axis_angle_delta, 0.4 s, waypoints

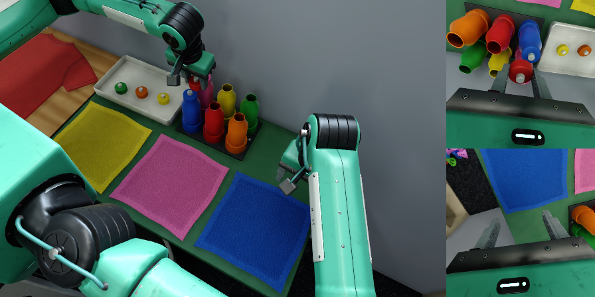R 419 -475 211, 1 2 -100, 0 100 2, 77. L 532 -111 218, 21 3 -98, -11 99 1, 40. Base. Camera 76 -476 841, 44 26 -86, 56 -83 4

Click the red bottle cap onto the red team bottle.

left position: 0.2 -5.9 -0.1; rotation: -0.32 0.94 0.06 0.4; gripper: 0.0
base: 0.0 0.0 0.0
